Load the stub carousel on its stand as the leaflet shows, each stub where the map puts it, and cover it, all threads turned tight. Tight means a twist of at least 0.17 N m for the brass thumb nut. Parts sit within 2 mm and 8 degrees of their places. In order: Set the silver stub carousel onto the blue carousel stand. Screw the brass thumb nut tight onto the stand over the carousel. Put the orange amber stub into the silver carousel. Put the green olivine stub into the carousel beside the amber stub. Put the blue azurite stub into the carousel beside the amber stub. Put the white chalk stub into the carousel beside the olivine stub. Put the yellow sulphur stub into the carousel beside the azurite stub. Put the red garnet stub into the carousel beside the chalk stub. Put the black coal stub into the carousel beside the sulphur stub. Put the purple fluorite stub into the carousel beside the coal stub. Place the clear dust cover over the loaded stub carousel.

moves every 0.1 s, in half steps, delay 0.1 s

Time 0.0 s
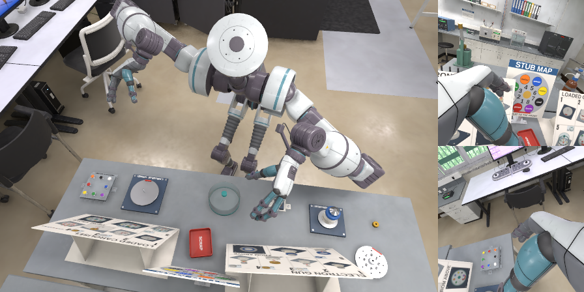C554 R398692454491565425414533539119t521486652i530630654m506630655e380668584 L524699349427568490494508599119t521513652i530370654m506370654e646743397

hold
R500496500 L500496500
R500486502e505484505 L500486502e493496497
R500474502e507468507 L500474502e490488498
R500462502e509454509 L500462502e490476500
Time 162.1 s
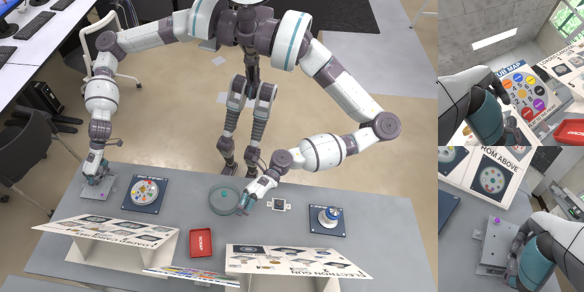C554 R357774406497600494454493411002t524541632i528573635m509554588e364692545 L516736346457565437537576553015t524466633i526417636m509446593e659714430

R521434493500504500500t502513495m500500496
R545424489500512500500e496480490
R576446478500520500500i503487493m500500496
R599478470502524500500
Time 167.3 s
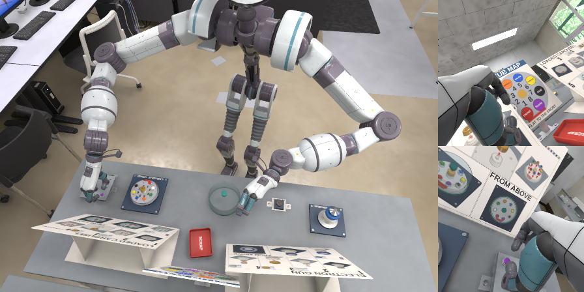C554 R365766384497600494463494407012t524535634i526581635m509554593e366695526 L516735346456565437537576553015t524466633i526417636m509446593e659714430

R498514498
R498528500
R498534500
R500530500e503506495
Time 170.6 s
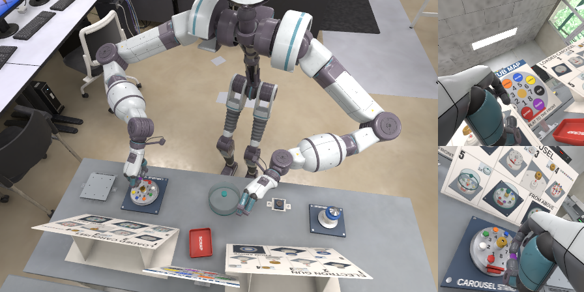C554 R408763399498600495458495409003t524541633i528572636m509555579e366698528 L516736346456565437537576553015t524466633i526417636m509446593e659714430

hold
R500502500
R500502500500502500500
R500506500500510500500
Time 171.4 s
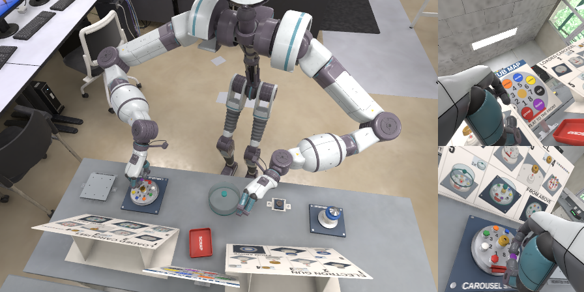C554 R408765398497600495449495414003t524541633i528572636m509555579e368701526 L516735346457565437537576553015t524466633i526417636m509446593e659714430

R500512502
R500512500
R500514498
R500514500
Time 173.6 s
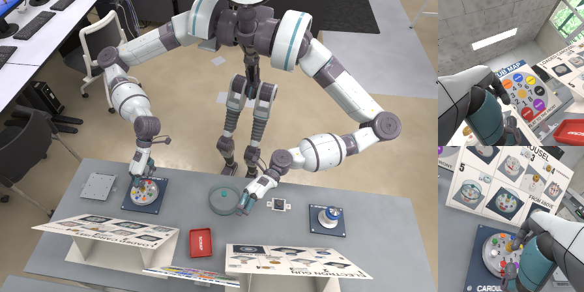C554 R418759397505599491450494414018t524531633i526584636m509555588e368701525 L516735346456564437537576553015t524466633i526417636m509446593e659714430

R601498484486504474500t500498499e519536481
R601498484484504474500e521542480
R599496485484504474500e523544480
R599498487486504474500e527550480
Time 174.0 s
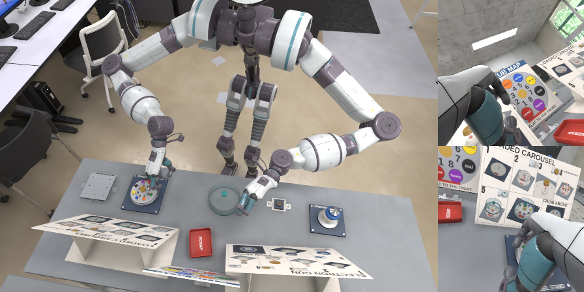C554 R440757393523595480447495416026t524526633i525590636m509555592e372709520 L516735346456564437537576553015t524466633i526417636m509446593e659714430

R599496485484504474500e531552479
R601498484484504474500e535556480
R601500484484504474500e541562479
R601498484484504474500e546564481
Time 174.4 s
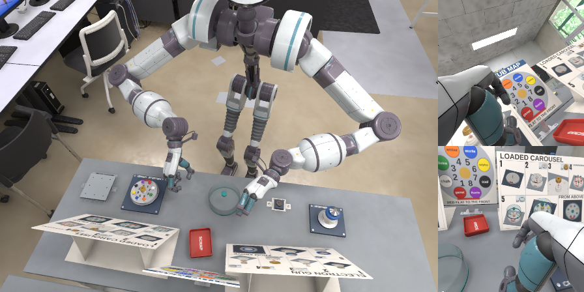C554 R462757390539587469443496418026t524526633i525590636m509555592e378720516 L516736346457565437537576553015t524466633i526417636m509446593e659714430

R601502486484504474500e550568482
R599498485484504474500e556568483
R597498485486504476500e560568485
R583498487487502480500e555560489
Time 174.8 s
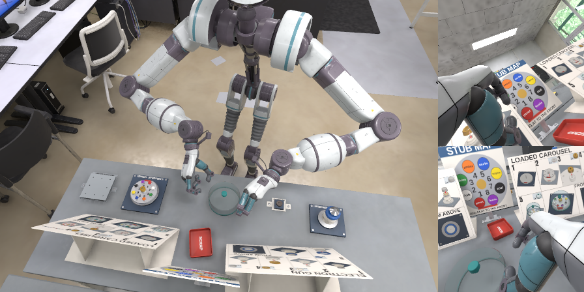C554 R483755386553574459441499420026t524526633i525590636m509555592e389733511 L516735346457565437537576553015t524466633i526417636m509446593e659714430

R564502492489502483500e546548495
R536502496e526528498
R512500498497502496500e510510500
hold
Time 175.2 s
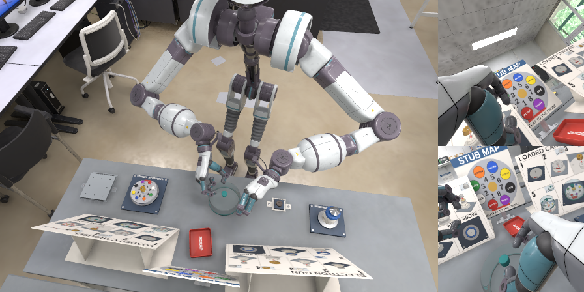C554 R497755384561565454439500420026t524526633i525590636m509555592e398743509 L516735346456565437537576553015t524466633i526417636m509446593e659714430

hold
R510512488t500502500i500498499
R521524479t500501500i500499499
R526528474t500504500i500496499m500500499
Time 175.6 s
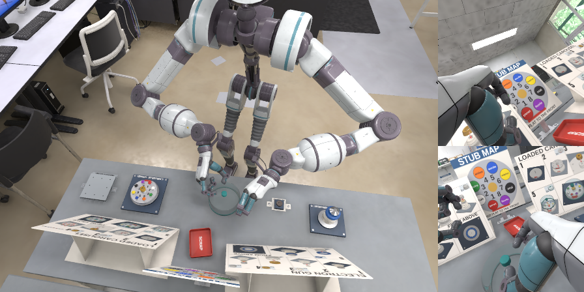C554 R499756382561564453439500421025t524527633i525589635m509555592e401745507 L516735347457565437537576553015t524466633i526417636m509446593e659714430

R523524476t500501500i500499500m500500501
R514514486t500501500i500499500m500500501
Rt501506498i501494498m500500498
Rt500499500i500500501m499500500
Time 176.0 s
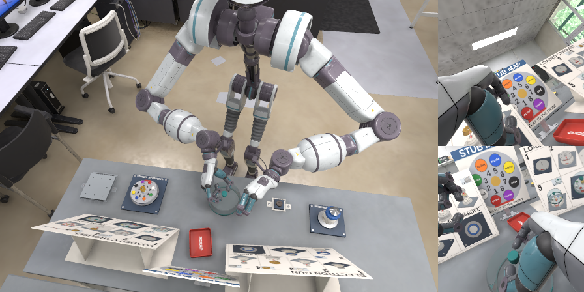C554 R503760378561564453439500421022t524529633i525587635m509555593e405747505 L516736346457565437537576553015t524466633i526417636m509446593e659714430

Rt500503500i500497500m500500498
Rt500498501i500500501m500500501
Rt500503501i501496501m500500501
Rt500503501i501496501
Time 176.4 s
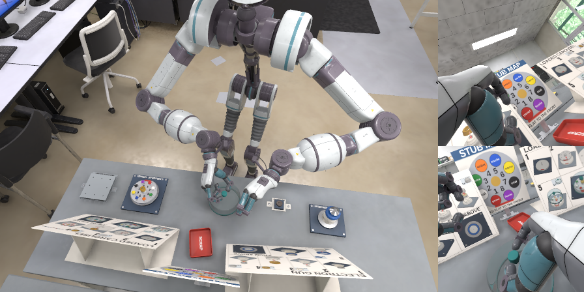C554 R502760378561564453439500421018t524531633i526584635m509555592e405747505 L516735346457565437537576553015t524466633i526417636m509446593e659714430

Ri500495500
Rt499503500i500495500
Rt499503500i500495500
Rt500503499i501495500
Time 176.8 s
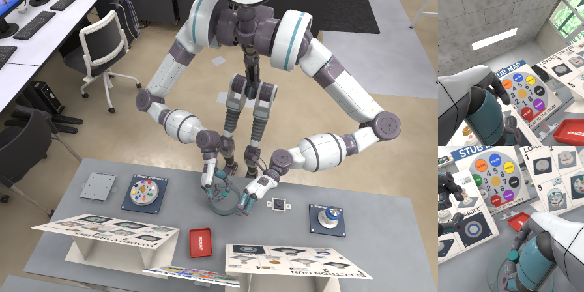C554 R502760378561564453439500421010t524535634i526578636m508554593e405747505 L516735346456565437537576553015t524466633i526417636m509446593e659714430

Rt500503500i500500499
Rt501501498i501497498
Rt501506497i501492496m500500497
Rt501511495i502487494m500499496
R500496500t501512495i502488494
R500480500t501513495i502487495m500500496e491490491
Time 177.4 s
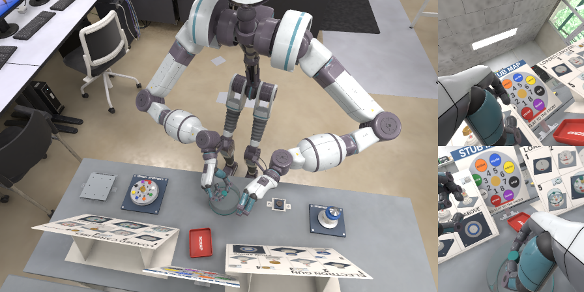C554 R502760378561564453439500421007t524537633i527575634m508554590e405747505 L516735346456565437537576553015t524466633i526417636m509446593e659714430

R498458500m500500496e485482484
R486430500500502500500m500500496e479472481
R468414503500506500500t502513495m500500496e474466486
R438430508500510500500e463466508
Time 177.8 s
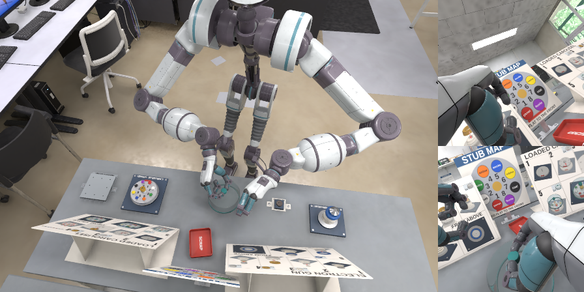C554 R501752378561564453438500421006t523537633i527574635m508554585e402744503 L516735346456565437537576553015t524466633i526417636m509446593e659714430

R410460510500514500500m500500496e457472533
R394486510500518500500e455476549
R391492513500518500500i503487493m500501497e458476555
R391500513500520500500e460476557
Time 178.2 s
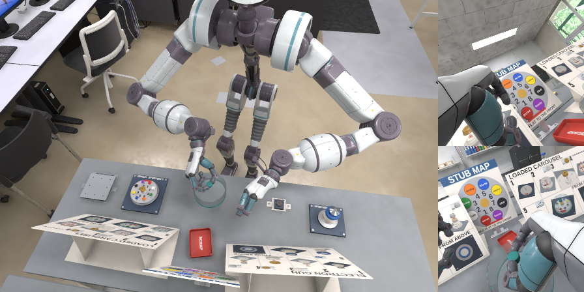C554 R485742380556564447431500428006t523537633i527574635m508554581e394738508 L516735346456565437537576553015t524466633i526417636m509446593e659714430

R393502513500520500500e462476556
R392498511500520502500e466474554
R391498513500518502500e468474554
R391500513500520500500e470474553
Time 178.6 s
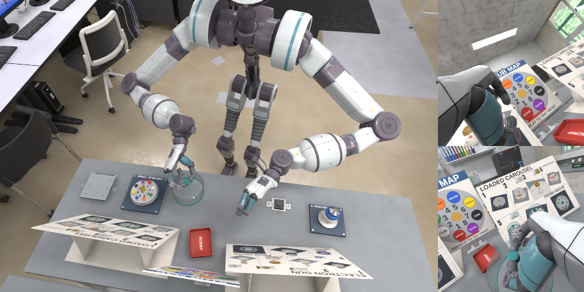C554 R461742382548564440422500438007t523538633i528574635m508555579e386733520 L516735346456565437537576553015t524466633i526417636m509446593e659714430

R391502513500520500500e473474549
R392496511500520502500e475472544
R392500511500520502500e477472544
R393500513500520500500e478472542
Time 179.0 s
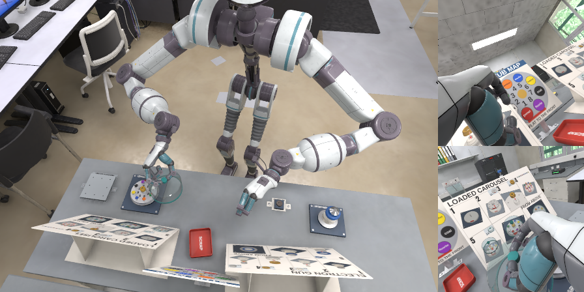C554 R438742384539564434414500450006t523538633i528574635m508555579e380727531 L516735346456565437537576553015t524466633i526417636m509446593e659714430

R397500512500518500500e482474539
R414510509500516500500e488482530
R440514507500512502500t504513495m500501499
R470514505
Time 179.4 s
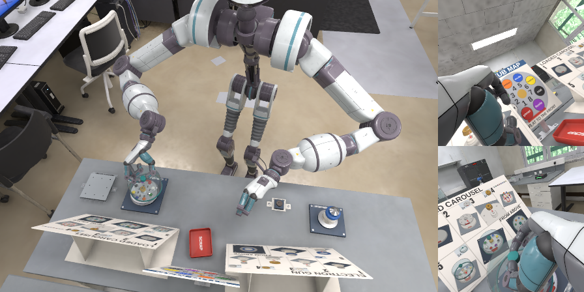C554 R415743386530564429408500462006t523538633i528574635m508555579e376721540 L516735346456564437537576553015t524466633i526417636m509446593e659714430

R490506502
hold
hold
hold
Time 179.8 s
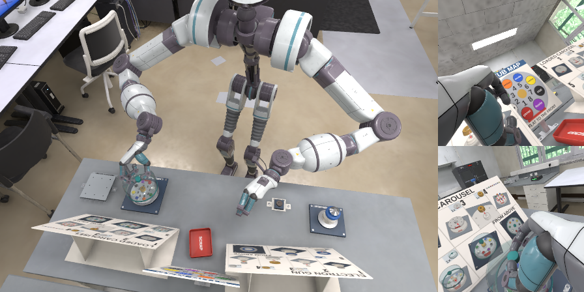C554 R412745387528564429407500463007t524537633i528574635m508556578e376721541 L516735346456565437537576553015t524466633i526417636m509446593e659714430

hold
hold
R500498500
hold
R500498500
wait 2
R500520498504500497500
R497542496507500495500
R498550498507500495500
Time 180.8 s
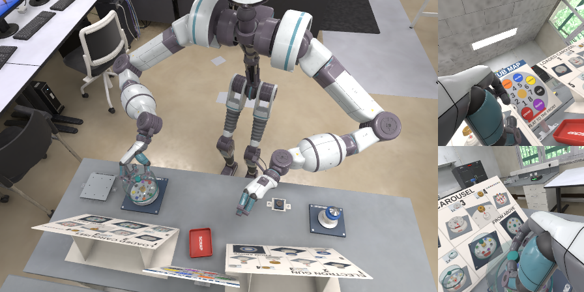C554 R412746387528565429407501463007t524537633i528574635m508556578e376721540 L516735346456565437537576553015t524466633i526417636m509446593e659714430

R500542500
R502524500e502506502
Re498498500
R498498500
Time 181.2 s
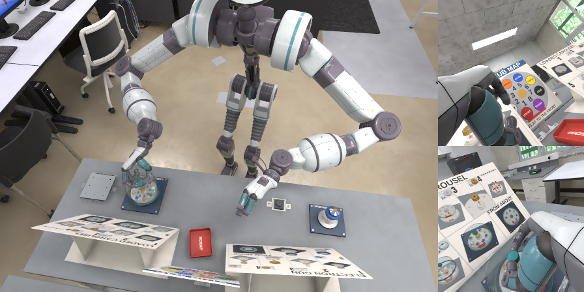C554 R412755386530566431407504463007t524537633i528574635m508556578e377724540 L516736346457565437537576553015t524466633i526417636m509446593e659714430

hold
hold
hold
R500500500
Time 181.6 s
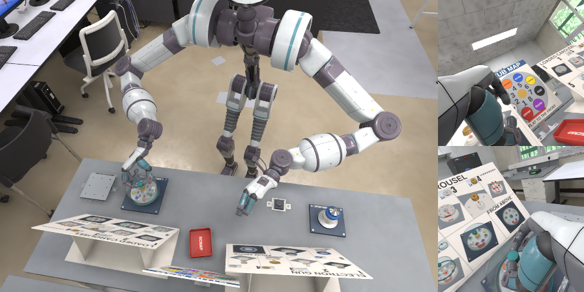C554 R412755386530566431407504463007t524537633i528574635m508556578e377724540 L516735346457565437537576553015t524466633i526417636m509446593e659714430

R500504502
R500508502
R500510500
R500510500
R500512500
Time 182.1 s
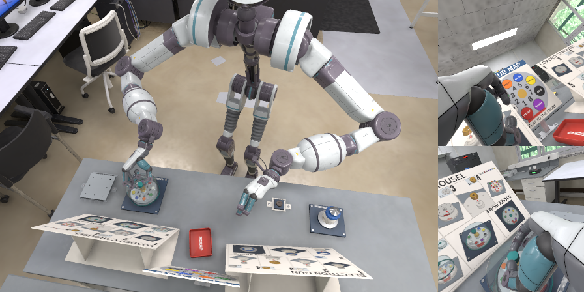C554 R412756386530566431407504464007t524537633i528574635m508556578e377724540 L516735346456565437537576553015t524466633i526417636m509446593e659714430

R500512500
R500510500
R500508502
hold
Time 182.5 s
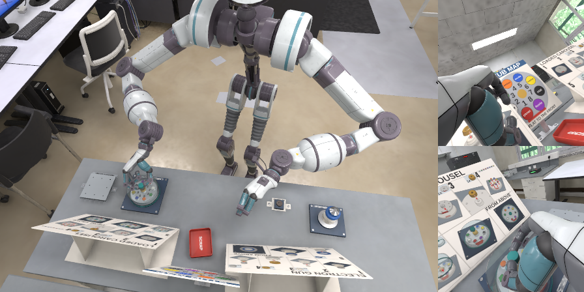C554 R412758386530566431407504463007t525537633i528574635m508556578e378725541 L516735346456565437537576553015t524466633i526417636m509446593e659714430

R500498500
hold
hold
hold
